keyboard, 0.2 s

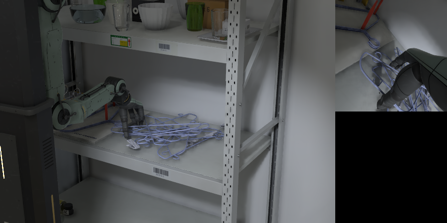R -155 851 2103, 14 99 -2, 34 -2 94, 105, tips 19 -7 149, 30 115 152, 8 119 150, -13 48 79. Base. Camera 901, 0 35 94, 100 1 0

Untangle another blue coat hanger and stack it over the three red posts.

> x8 thumb 0 3 0 index 1 -1 0 middle 0 -4 0
